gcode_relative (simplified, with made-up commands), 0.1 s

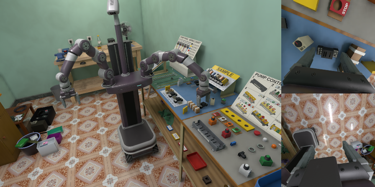R 241 -496 141, 0 0 -100, 0 -100 0, 94. L 537 460 37, 4 3 -100, 17 -99 -2, 82. Base. Camera 1386 -256 776, -83 22 -51, 31 94 -10

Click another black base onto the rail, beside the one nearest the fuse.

T2 G91 G1 X-0.8 Y0.0 Z-4.6
